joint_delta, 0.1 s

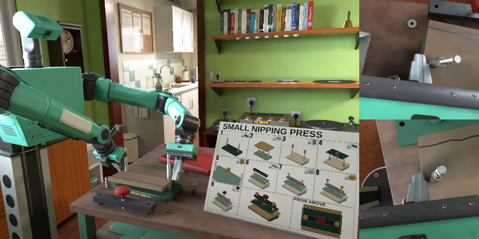R joints 102 22 -124 119 -95 25 4, 433 52 68, -4 57 -82, 100 4 -2, 0. L joints 74 32 -82 82 -80 60 -46, 677 62 72, 5 -58 -82, -100 -4 -2, 0. Torso joints 683. Base. Camera 1169 -757 483, -49 85 -21, 87 49 -3

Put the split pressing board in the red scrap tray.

R543511517509546514484500 L525507509520523536517501
